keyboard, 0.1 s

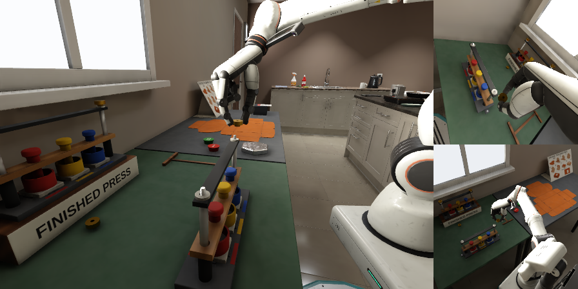R 56 118 562, 6 99 -11, -90 0 -43, 11, tips 21 45 176, 22 91 177, 9 64 89, -15 60 80, -31 59 72. Base. Camera 337, 0 33 95, 100 0 0

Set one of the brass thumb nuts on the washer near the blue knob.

> a4 s12 x11
